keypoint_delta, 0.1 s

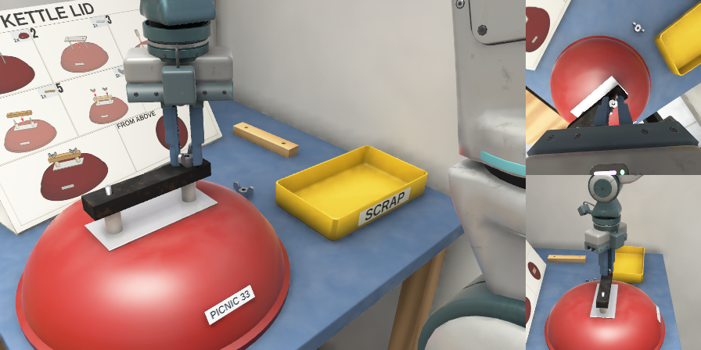R -84 258 502, 1 100 0, 99 -1 11, 14. Base. Camera 408, 1 49 87, 100 -2 0

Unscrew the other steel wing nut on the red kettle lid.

R500500500513500495484500503 B500500500
